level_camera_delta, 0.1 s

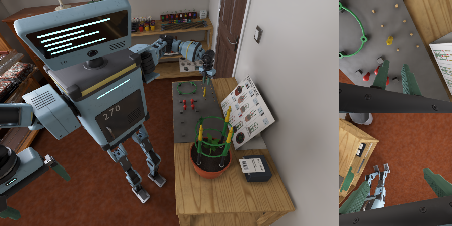R -348 415 153, 2 100 -2, -70 0 -72, 110. L 206 800 1062, 0 100 0, 72 0 -69, 26. Base. Camera 973, -6 72 69, 100 9 0

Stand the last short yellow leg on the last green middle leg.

R500500500500500500500 L499524528500500500500
